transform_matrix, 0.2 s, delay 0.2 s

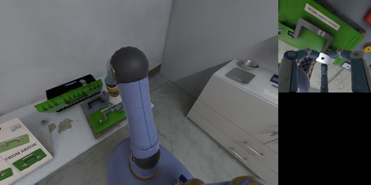R 413 -95 102, 1 1 -100, -13 -99 -1, 31, tips 0 -24 131, 19 10 133, -22 11 132. Base. Camera -2 96 724, 49 -47 -73, -69 -72 0
matrix: 0.992 -0.129 0.007 0.413 -0.129 -0.992 0.011 -0.095 0.006 -0.012 -1.000 0.102; gripper: 0.031; thumb: 0.000 -0.024 0.131; index: 0.019 0.010 0.133; middle: -0.022 0.011 0.132
base: 0.000 0.000 0.000

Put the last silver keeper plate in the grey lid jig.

matrix: 0.992 -0.129 0.008 0.398 -0.129 -0.992 -0.002 -0.211 0.008 0.001 -1.000 0.100; gripper: 0.016; thumb: 0.000 -0.022 0.131; index: 0.012 0.009 0.130; middle: -0.015 0.009 0.129
